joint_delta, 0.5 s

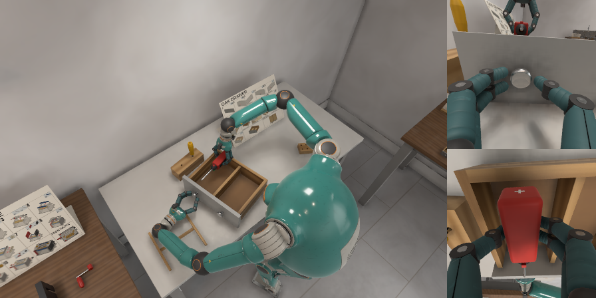R joints 109 52 -92 94 -73 62 60, 511 -60 136, 1 25 -97, -100 1 -1, 35, tips 0 -26 144, 12 26 146, -12 26 146. L joints 46 42 -25 54 140 -86 -14, 510 181 69, -3 -100 -2, -100 3 1, 36, tips 0 27 144, 12 -27 146, -12 -27 146. Torso joints 450. Base. Camera -53 614 1403, 38 -46 -80, -79 -61 -2

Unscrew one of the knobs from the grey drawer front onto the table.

R500501501501501500500486t500541476i500463483m500464484 L493499502514498513503497t500495499i500504500m500504500 B500500500
